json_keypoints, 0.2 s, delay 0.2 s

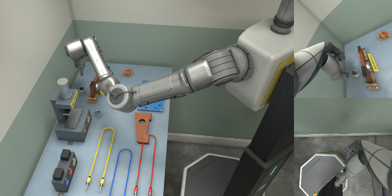R 82 -329 633, -5 72 -69, 26 -66 -70, 104, tips 9 -10 133, 25 112 135, 6 113 135, -11 113 131. L 724 522 998, 2 6 -100, -93 35 0, 48, tips 13 -19 134, 25 -83 136, 6 -83 135, -11 -85 131. Base. Camera -371 835 1904, 58 -38 -72, -55 -83 0
{"right": {"points": [87.8, -415.1, 716.1, 65.6, -288.0, 676.3, 98.1, -369.7, 589.3], "thumb": [8.8, -10.0, 133.1], "index": [24.9, 112.3, 134.9], "middle": [6.5, 112.7, 135.3], "ring": [-11.4, 113.1, 131.3]}, "left": {"points": [721.5, 515.2, 1118.2, 691.6, 534.0, 998.5, 755.5, 509.7, 998.3], "thumb": [13.3, -18.6, 134.3], "index": [24.7, -82.8, 135.5], "middle": [6.3, -83.4, 135.3], "ring": [-11.2, -84.6, 131.3]}, "base": [0.0, 0.0, 0.000]}

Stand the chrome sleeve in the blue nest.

{"right": {"points": [87.7, -415.3, 716.0, 65.6, -288.2, 676.1, 98.2, -370.0, 589.2], "index": [24.9, 112.2, 134.9], "middle": [6.5, 112.7, 135.4], "ring": [-11.4, 113.0, 131.4]}, "left": {"points": [736.2, 532.3, 1059.3, 706.6, 552.2, 939.5, 771.8, 527.6, 939.6], "thumb": [13.5, -17.8, 133.9], "index": [24.7, -83.5, 135.5], "middle": [6.3, -84.4, 135.3], "ring": [-11.3, -84.7, 131.3]}, "base": [-0.2, 0.1, 0.000]}
